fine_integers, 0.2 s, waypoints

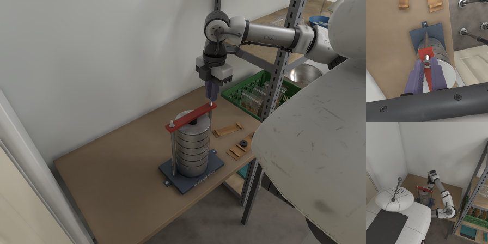R 586 -81 307, -1 1 -100, -100 -1 1, 14. Base. Camera 116 394 809, 58 -44 -68, -62 -79 -2
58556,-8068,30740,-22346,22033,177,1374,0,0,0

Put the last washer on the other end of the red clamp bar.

58577,-8079,30063,-22336,22032,171,0,-5,1,1
